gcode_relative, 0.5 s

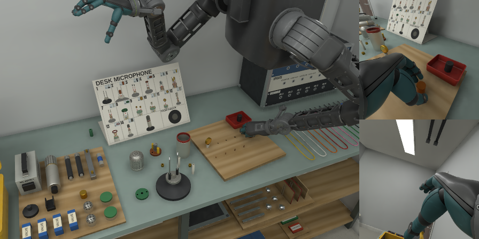R 583 -62 629, 76 30 -57, 61 -7 79, 96, tips 15 -12 123, 21 106 124, 4 106 125, -13 107 122. L -51 -3 47, -26 -48 -84, -87 50 -1, 36, tips 15 -21 124, 24 -73 126, 6 -72 126, -10 -40 66. Base. Camera 734 885 1009, -33 -71 -62, -91 41 2

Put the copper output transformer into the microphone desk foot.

T2 G91 G1 X0.2 Y-0.2 Z-0.5 A0.0 B0.0 C0.0 S25.4
T2 M100 (thumb) 0.0 -4.9 0.0
T2 M100 (index) 0.0 6.0 0.0
T2 M100 (middle) 0.0 6.0 0.0
